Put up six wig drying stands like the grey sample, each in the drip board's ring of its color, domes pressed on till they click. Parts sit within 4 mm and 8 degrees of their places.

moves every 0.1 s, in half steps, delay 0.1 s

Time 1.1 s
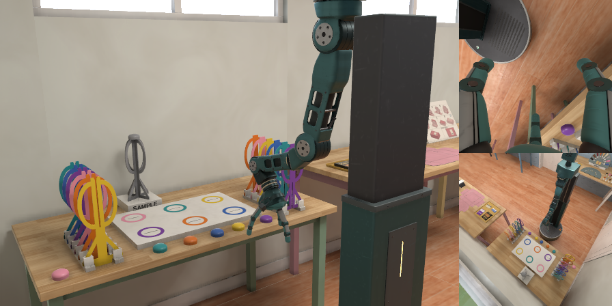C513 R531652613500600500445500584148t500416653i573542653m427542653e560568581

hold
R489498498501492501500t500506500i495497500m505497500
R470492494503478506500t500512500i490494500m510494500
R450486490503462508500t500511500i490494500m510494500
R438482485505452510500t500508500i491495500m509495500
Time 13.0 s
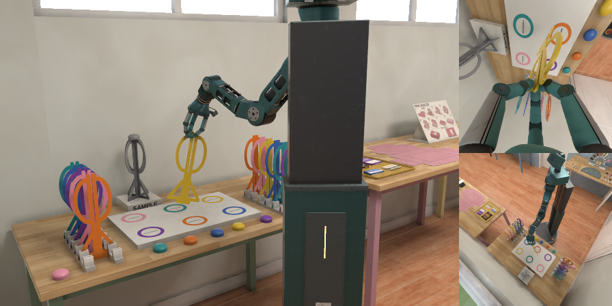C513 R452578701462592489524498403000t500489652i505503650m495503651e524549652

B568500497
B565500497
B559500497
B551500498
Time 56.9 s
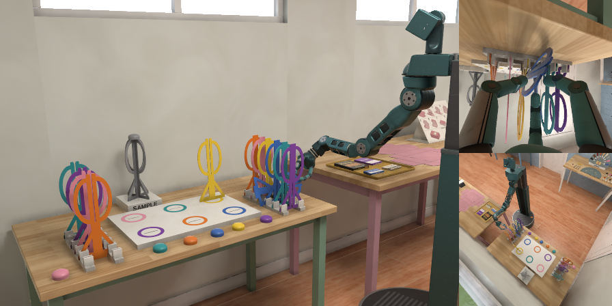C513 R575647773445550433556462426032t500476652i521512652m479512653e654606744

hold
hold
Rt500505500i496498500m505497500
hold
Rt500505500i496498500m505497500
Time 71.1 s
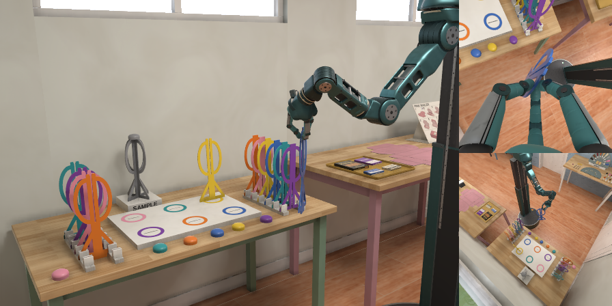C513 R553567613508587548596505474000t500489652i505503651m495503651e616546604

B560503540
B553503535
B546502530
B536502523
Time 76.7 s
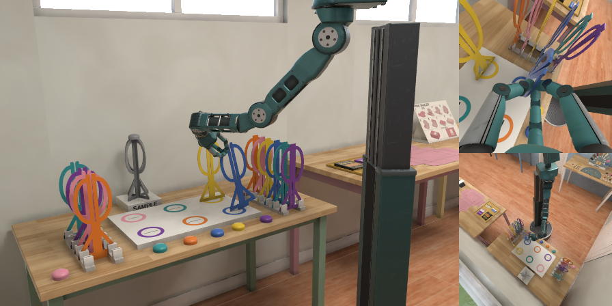C513 R485598695556569546560505420000t500489652i505503651m495503651e522547629

R467500486
R467502486
R469500486
R473500489500500502500
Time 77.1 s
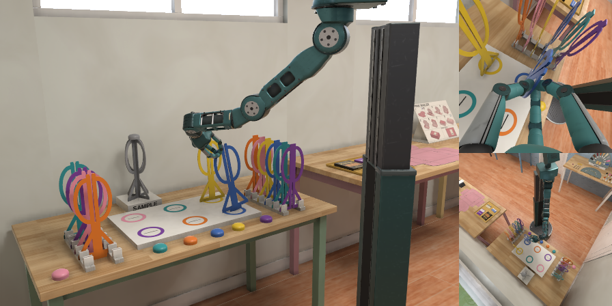C513 R478598693556569546559505420000t500489652i505503651m495503651e515539630

R494498501497500506500
R521496512493500509500
R538494518493500511500
R540492519492498513500
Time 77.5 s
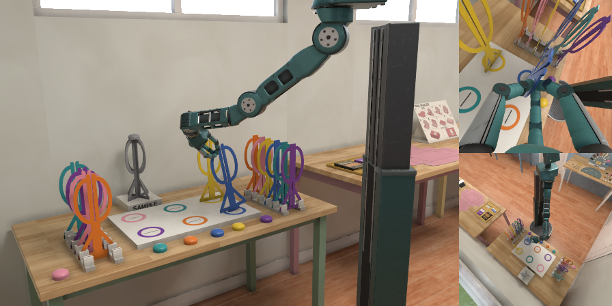C513 R478598693553572544559505420000t500489652i505503651m495503651e520545630

R544494521490500515500
R548496524490500515500
R540502517494500513500
R526508503499500508500
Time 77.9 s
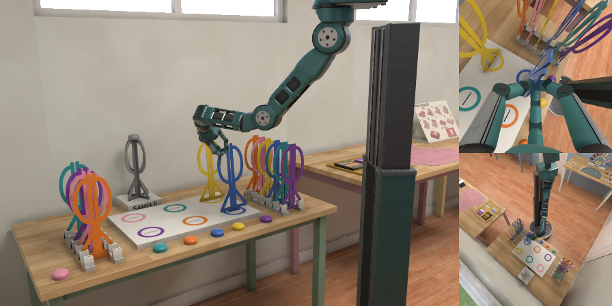C513 R487597698545580539559507420000t500489652i505503651m495503651e532554630

R513512491504500504500
R510510485506500503500
R508506487
hold
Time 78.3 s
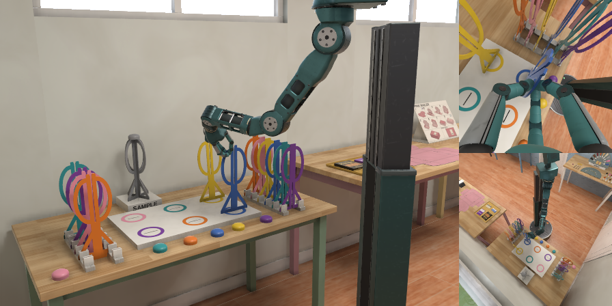C513 R490599696541581541559511420000t500489652i505503651m495503651e536557628

hold
hold
hold
R500502498t500524485i475485478m526485478
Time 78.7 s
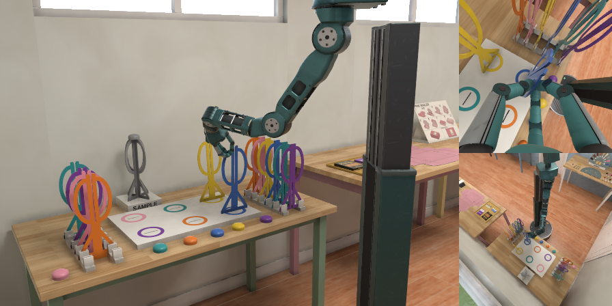C513 R491599696541581541559511420000t500489652i505503651m495503651e536557628

R502500496t500510493i490494490m511494491
Rt500495499i507504499m493504500
Rt500491500i512507501m488507501
Rt500491501m486508503
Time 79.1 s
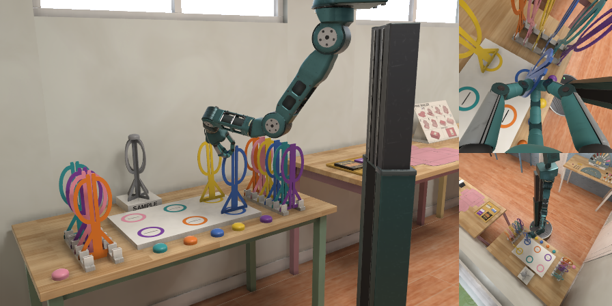C513 R491599695542581541559511420006t500486651i508505650m492505650e536558627

Rm491505502
Rt500498500m497502501
hold
R496492496t500501500
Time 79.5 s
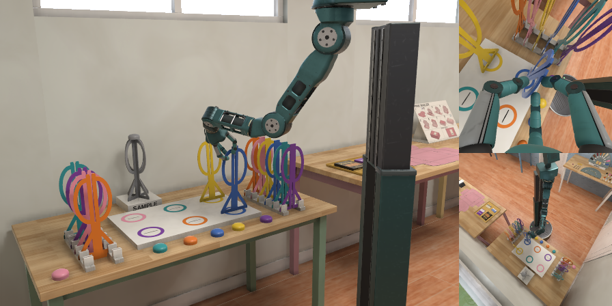C513 R491599695542581541559511420026t500478652i518510652m481511653e536557628

R489478489
R478464485500500502500
R471456487497502506500
R471460493495504509500
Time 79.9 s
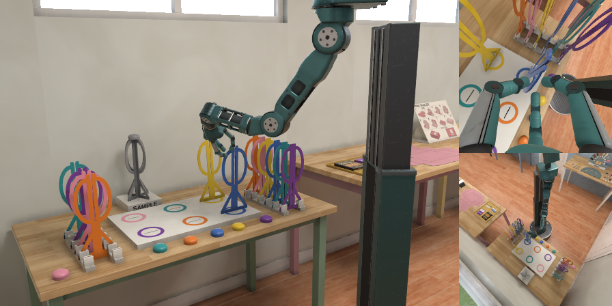C513 R487593693540582541558511419025t500479652i518510652m481511653e533556627

R475474503492504513500
R485486508493504511500
hold
R498498502
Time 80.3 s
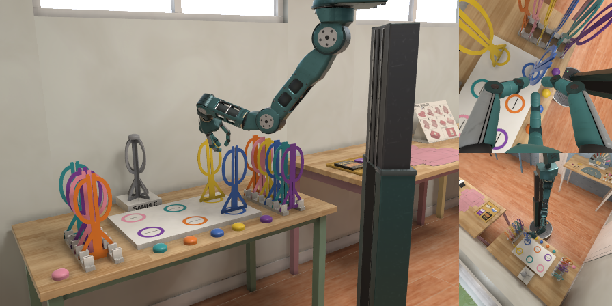C513 R483589693536586536555512417025t500479652i518510652m481511653e531554629

hold
hold
B503500502
B510500506
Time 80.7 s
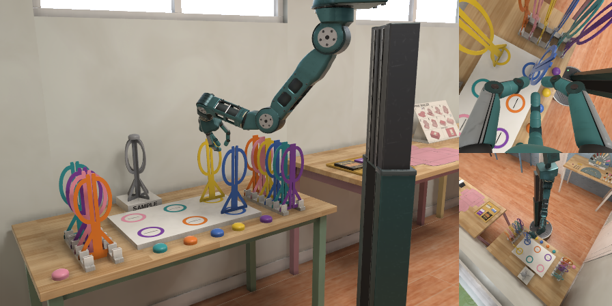C513 R483589693535586536555512417025t500479652i518510652m481511653e531554630

B522500514
B534501524
B545502536
R488506497 B553503542
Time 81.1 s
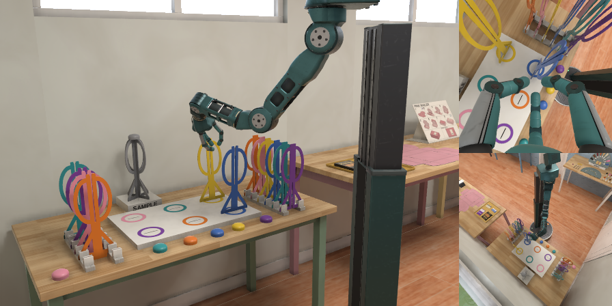C513 R469589690534586537558512419025t500479652i518510652m481511653e518554628

B561504545
B566505546
B570505546
B570505544
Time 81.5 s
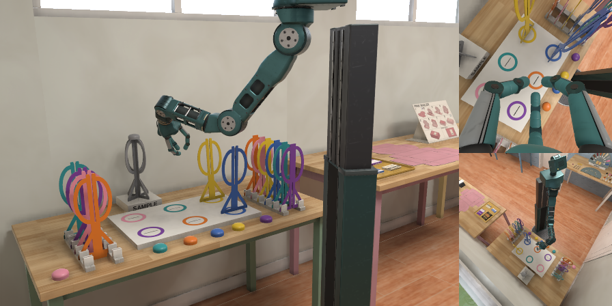C513 R433589674530586541567512427025t500479652i518510652m481511653e489554618

B570505542
B567505539
R501498498 B562504534
B555504528
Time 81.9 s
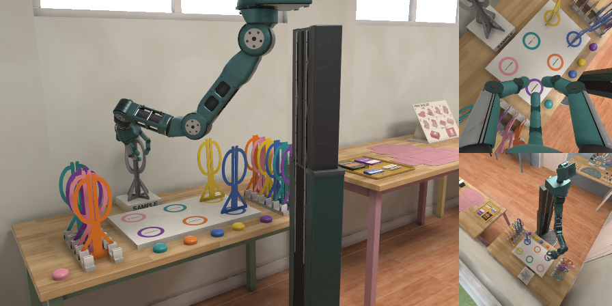C513 R398589654525586544575512435025t500479652i518510652m481511653e461554605

B546503523
B535503516
R506498505 B524502509
B512502503
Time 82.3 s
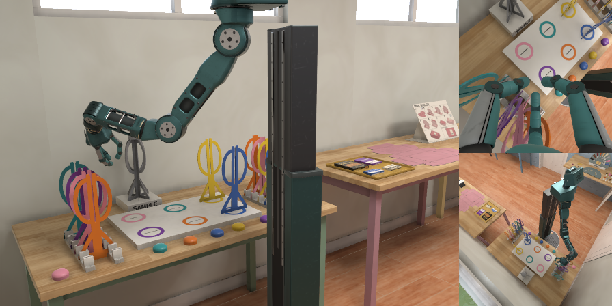C513 R379589642522586546579512440025t500479652i518510652m481511653e446554597

hold
hold
hold
hold
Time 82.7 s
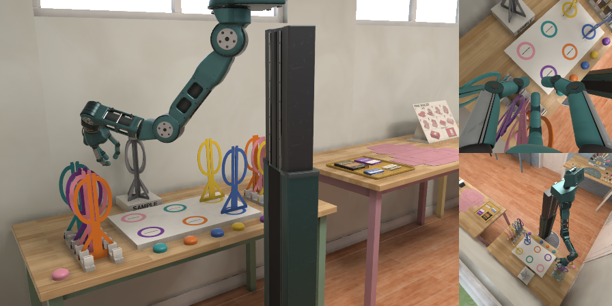C513 R380589643522586545579512439025t500479652i518510652m481511653e445554597

hold
hold
hold
R502498501
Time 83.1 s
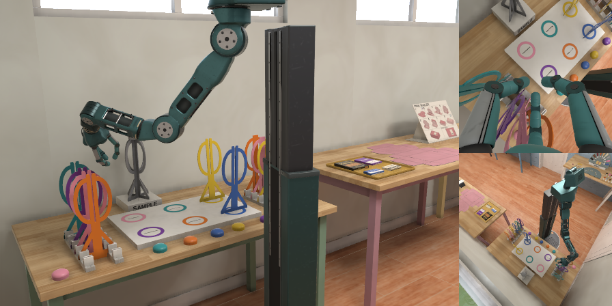C513 R379589642522586546579512440025t500479652i518510652m481511653e445554597

hold
hold
R483498503492504507500 B500500500
R465496508482506516500
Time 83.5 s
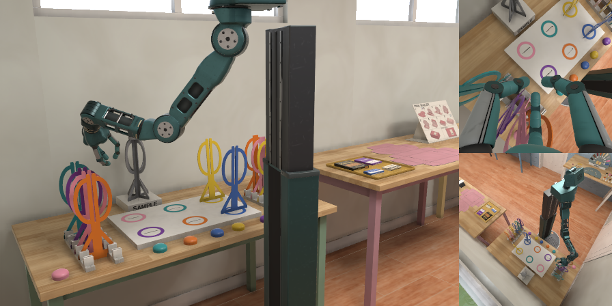C513 R378589642521587544578512439025t500479652i518510652m481511653e444553597

R447490515469510528500
R436488518460512534500
R428484521455514539500
R428484521453516540500
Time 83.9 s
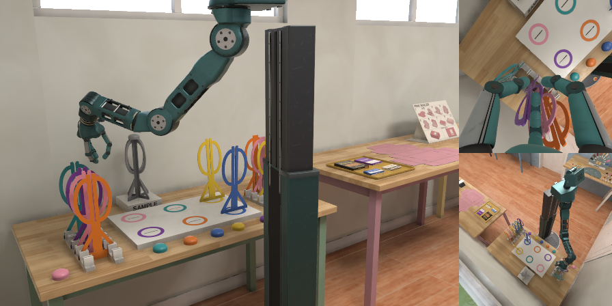C513 R365587645503598519570511430025t500479652i518510652m481511653e438546605

R428486517452516541500
R431490514454516542500
R443498508458514538500
R456508504466512530500
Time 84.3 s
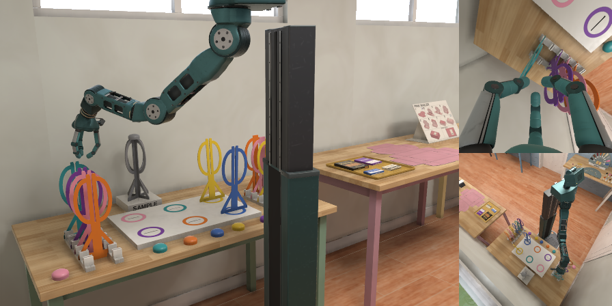C513 R351585647476596487559504420025t500479652i518510652m481511653e435540615

R468516498475508521500
R479518497484506515500
R488512497
hold
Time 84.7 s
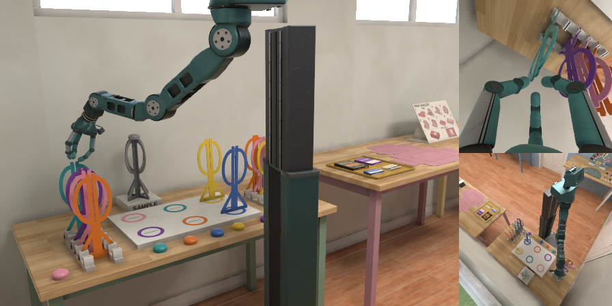C513 R345588647465591477555500417025t500479652i518510652m481511653e435539618

R500500500500500500500
hold
hold
R500500500
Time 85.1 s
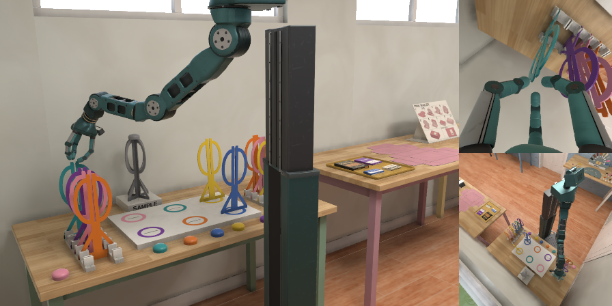C513 R345588647465591477555500417025t500479652i518510652m481511653e435539618

hold
R498500499
R498500499
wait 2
R490522498t500503500i498499500m503499500
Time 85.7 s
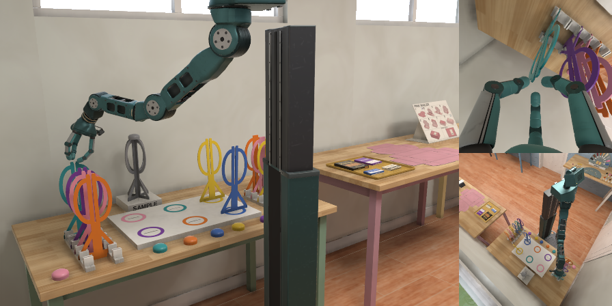C513 R345588646465591477555500417025t500479652i518510652m481511653e435538618

R483542494t500505500i496498500m504497500
R482548491t500505500m505497500
R486536491t500505500i496498500m505497500
R492520494t500505500i496498500m505497500
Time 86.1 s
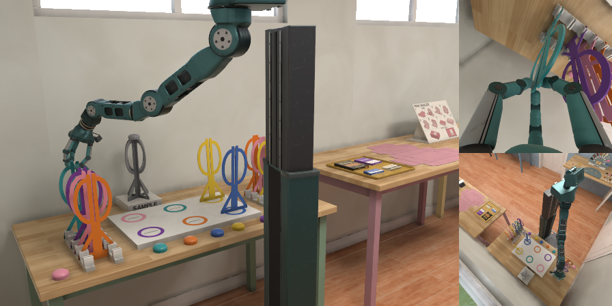C513 R342596645465591476556500417015t500485652i514508652m486508653e432534618

Rt500505500i496498500m505497500
Rt500505500i496498500m505497500
R503500499t500500499i496497500m506497499
Rt500502499i499499499m503498498
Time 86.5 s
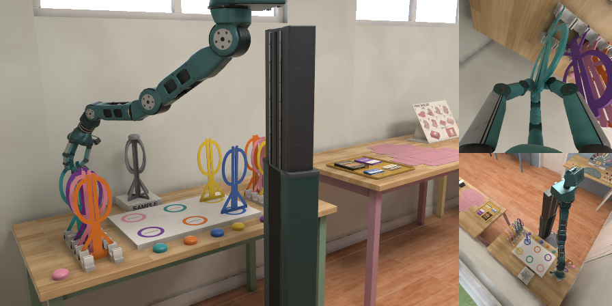C513 R342597645465591477555500417007t500488653i511506653m490506654e431534618

Rt500513494i488493492m514492491
Rt500523487i477487482m524486481
Rt500529481i471483475m531482473
Ri474484478
Ri475485479m528483475
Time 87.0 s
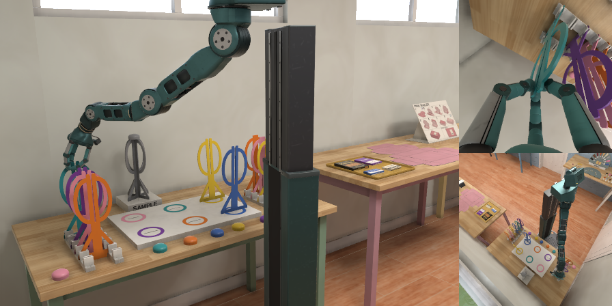C513 R342597645465591477555500417000t500489653i506503650m494503651e432534618

Ri476485479m528483475
Ri476485479m527483475
R500498500i476485479m527483475
Ri476484480m527482476
Ri476484480m527482476
Ri476484480m527482476
Rt500528481i477484480m527482476
Ri477484480m527481476
R500488500i477484480m526481476
R500468500i477483480m526481476
R500452500i477483480m526481476
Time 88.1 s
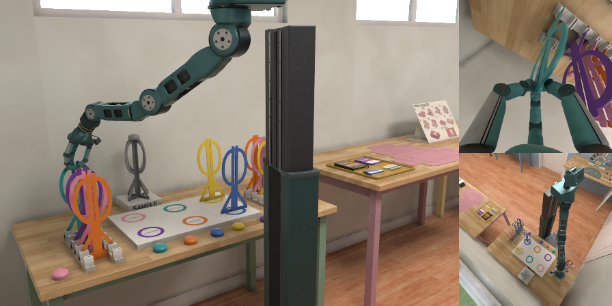C513 R341596645465591477555500417000t500489652i506503650m494503651e432535618

R500442500i477483480m526481476
R498442490500496500500t500529480i478483480m526480476
R491446472500490500500i478483480m526480476
R480456444500478500500i478483480m525480476
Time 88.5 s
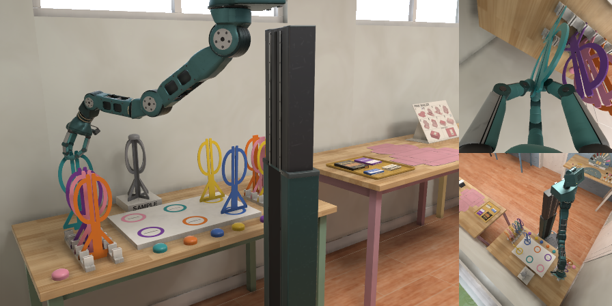C513 R341584644465591476557500418000t500489652i506503650m494503651e432535617

R468464414502468501500i478483481m525480476
R461468391502460501500i478483481m525480476
R461468380503456504500i479483481m525480476
R465468386503458504500i479483481m525480476
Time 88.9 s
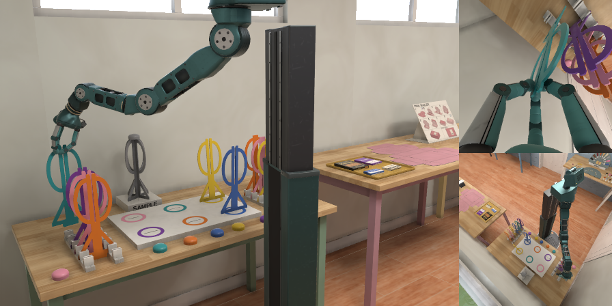C513 R335577625471591470574502433000t500489652i506503650m494503651e427531610

R473472399505462504500i479483481m525480476
R483478419505470504500i479482481m525480476
R494490442503478504500i479482482m524479477
R498496466499486502500i480482482m524479477
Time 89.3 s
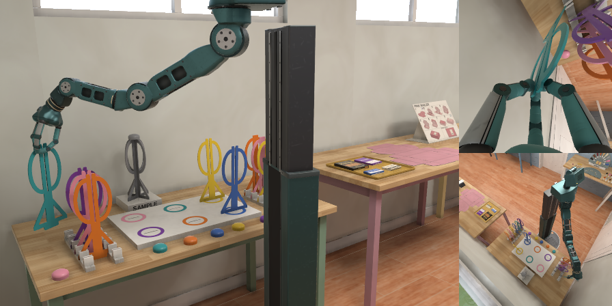C513 R330572606476591467588506454000t500489652i506503650m494503651e424528604

R501498485t500529479i480482482m524479477
Ri480482482m524479477
Ri480482482m524479477
Rt500530479i480482482m524479477
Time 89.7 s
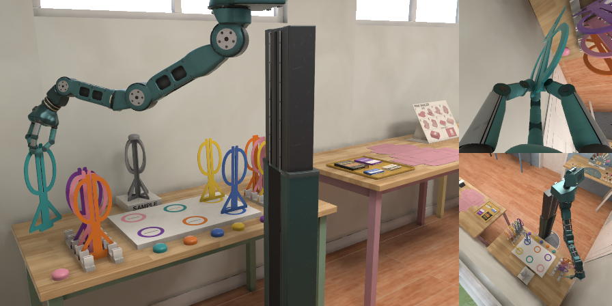C513 R330572603478591465590506458000t500489652i506503650m494503651e423528604

Ri481482482m524479477 B498500497
Ri481482482m523479477 B492500488
R502500501i481482483m523479477 B483500474
R506498505i481482483m523479477 B473501460
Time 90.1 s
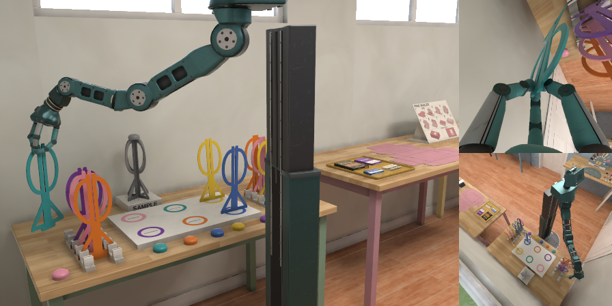C513 R332572609477591466589506454000t500489652i506503650m494503651e427528608

R509494508i481482483m523479477 B465502449
Ri482482483m523479478 B458502439
R507494504i482482484m523478478 B453503432
Ri482482484m523478478 B449503425
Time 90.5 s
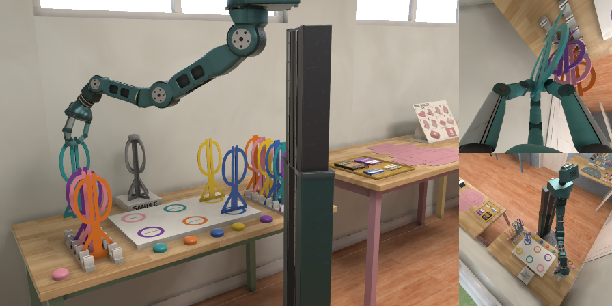C513 R355572645471591470580506440000t500489652i506503650m494503651e446528626

R500498498502502500500i482482484m522478478 B448504422
R500498498i482482484m522478478 B448504422
Rt500530478i482482484m522478478 B449504424
Ri483482484m522478478 B452503430
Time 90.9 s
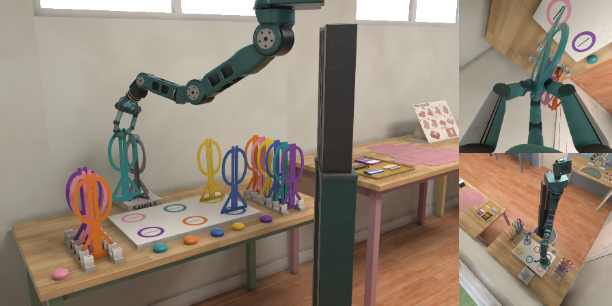C513 R391572684465591478564506423000t500489652i506503650m494503651e476528645

Ri483482484m522478478 B458503437
Ri483482484m522478478 B465502447
R494502497i483482484m522478478 B473501459
R491504495i483482484m521478478 B481501473
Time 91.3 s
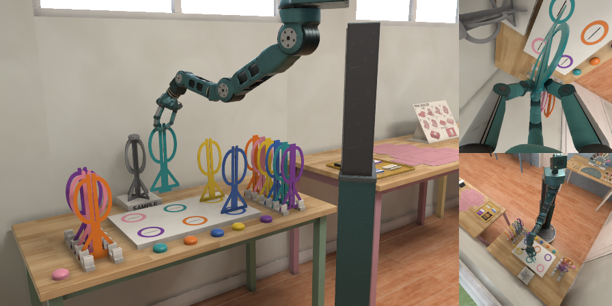C513 R422571705461591484551507414000t500489652i506503650m494503651e499528654

Ri484482485m521478479 B491501485
R493502497i484482485m521478479 B502500489
R491502497500498500500i484482485m521478479 B514500479
R494504503t500531478i484482485m521477479 B526499460
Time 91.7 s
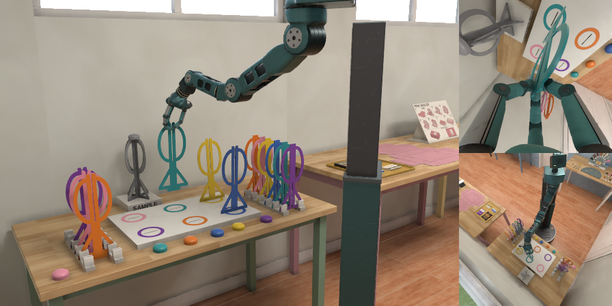C513 R426571710461591486548507412000t500489652i506504650m494503651e502529656

R495504507500500498500i484482485m521477479 B537498442
R498504511i485481486m521477479 B545497430
Ri485481486m520477479 B549497426
Ri485481486m520477479 B549497428
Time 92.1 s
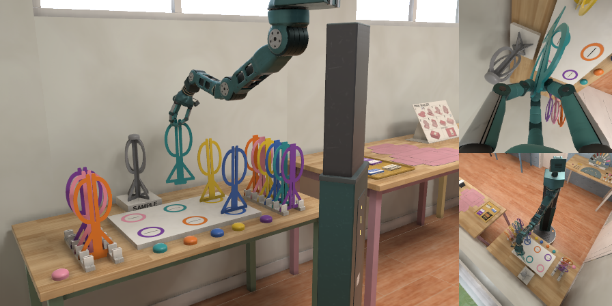C513 R432572741460591493532506405000t500489652i506504650m494503651e498528674

Ri485481486m520477479 B545497433
Ri485481486m520477479 B538498443
Ri486481486m520477479 B528498459
Rt500531477i486481486m520477479 B515499477
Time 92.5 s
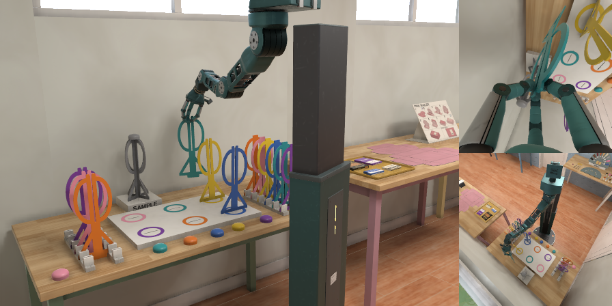C513 R442572769459591499516506402000t500489652i506504650m494503651e497528692

R503494494i486481486m520477479
R501494490i486481486m519477479
Ri486481487m519477480
Ri487481487m519477480
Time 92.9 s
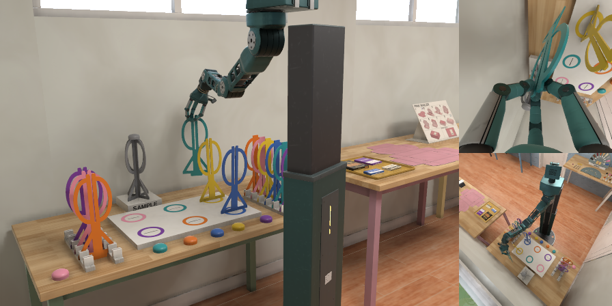C513 R444571770459591500515506401000t500489652i506504650m494503651e497528693

Ri487481487m519477480
Ri487481487m519476480
Ri487481487m519476480
R502498499i487481487m518476480
